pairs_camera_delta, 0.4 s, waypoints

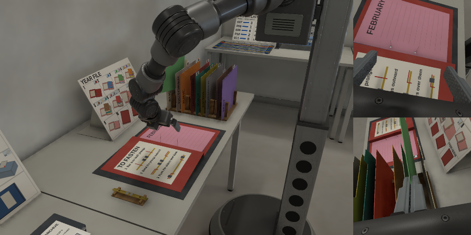R 40 -360 1676, -31 85 -42, -91 -14 38, 0. L -50 31 1198, 27 36 89, 92 18 -35, 110. Base. Camera 690, 1 -90 -43

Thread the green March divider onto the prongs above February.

R: position x=-48 y=+8 z=-96 rotation rx=-12.0 ry=+5.3 rz=+3.3 | L: position x=+0 y=+0 z=+0 | base forward=+0 left=+0 turn_left=+0.0
